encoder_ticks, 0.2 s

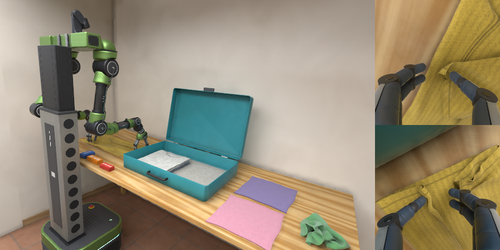R joints -5 -19 111 -18 -63 -151, 380 -222 32, -11 0 -99, -93 35 10, 41, tips 0 -30 146, 12 28 147, -12 29 147. L joints -4 -40 124 -20 -53 -148, 251 238 41, -8 0 -100, 93 36 -8, 42, tips 0 30 146, 12 -29 147, -12 -29 147. Torso joints 691. Base. Camera -759 -1422 636, 81 54 -23, 57 -82 6
1988,1835,3310,1844,1336,330,41,0,-30,146,12,28,147,-12,29,147,2003,1592,3460,1826,1443,360,42,0,30,146,12,-29,147,-12,-29,147,691,0,0,2048

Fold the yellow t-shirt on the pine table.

1986,1842,3316,1855,1260,319,47,0,-33,146,12,31,147,-12,32,147,1983,1584,3471,1808,1383,402,49,0,34,146,12,-33,147,-12,-33,147,691,0,0,2048
